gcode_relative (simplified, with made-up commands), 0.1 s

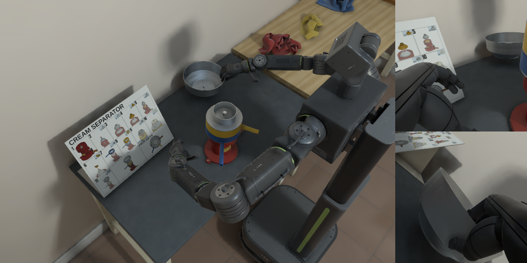R 646 -102 881, 45 33 -83, 45 72 53, 0, tips 14 32 104, 18 44 104, 2 42 104, -10 44 102, -23 50 91. L 443 360 941, 4 -60 -80, -97 17 -17, 64, tips 13 -1 104, 19 -78 105, 5 -78 105, -8 -34 56, -18 -32 50. Base. Camera -141 894 2117, 42 -43 -80, -72 -70 0

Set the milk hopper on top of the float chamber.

T1 G91 G1 X-6.4 Y6.0 Z16.8 A-0.1 B0.0 C1.7 S0.0
T2 G91 G1 X0.0 Y0.0 Z0.0 A0.0 B0.0 C0.0 S64.2
